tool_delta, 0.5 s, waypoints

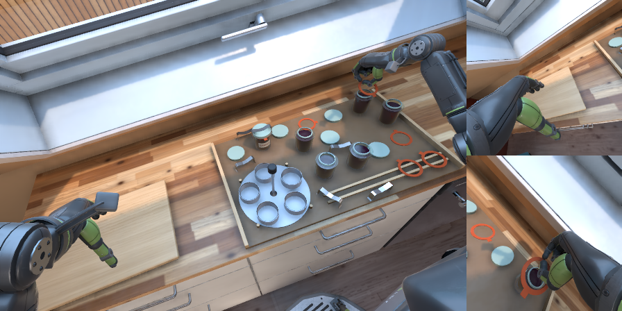R 376 574 746, -12 98 16, -58 -20 79, 0, tips 17 35 106, 19 53 107, 7 44 67, -10 41 60, -21 40 54. L -319 414 171, 0 100 0, 53 0 -85, 96, tips 15 12 123, 21 -106 124, 4 -106 125, -13 -107 122, -28 -104 102. Base. Camera 720, -12 77 63, 99 16 0

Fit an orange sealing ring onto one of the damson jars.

R496505502498499502501t500502499i500498499m500500500r500500500l500500501 L500500500t500500500 B500500500
